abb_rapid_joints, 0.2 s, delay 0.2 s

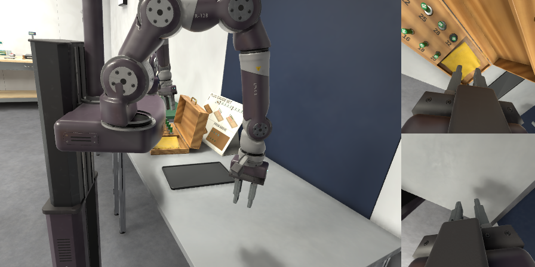R joints 6 27 42 99 0 12 -66, 378 -219 156, -1 0 -100, 87 -50 -1, 29. L joints 78 37 22 92 24 32 -51, 191 578 210, 20 -6 -98, 72 -66 19, 30. Torso joints 898. Base. Camera 136 -800 562, 16 93 -34, 99 -14 9
T_ROB_R: MoveAbsJ [5.6,26.8,42.1,99.5,0.2,11.9,-65.9], vmax, fine, tool0;
T_ROB_R: g_MoveTo 29.5;
T_ROB_L: MoveAbsJ [78.2,36.9,22.5,91.9,23.7,32.0,-50.8], vmax, fine, tool0;
T_ROB_L: g_MoveTo 29.7;
Set_torso [898.5];
Set_base [0.0,0.0,0.0];

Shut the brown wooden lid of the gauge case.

T_ROB_L: MoveAbsJ [80.6,36.5,19.4,89.7,32.7,37.5,-35.8], vmax, fine, tool0;
Set_base [0.1,-0.1,0.0];
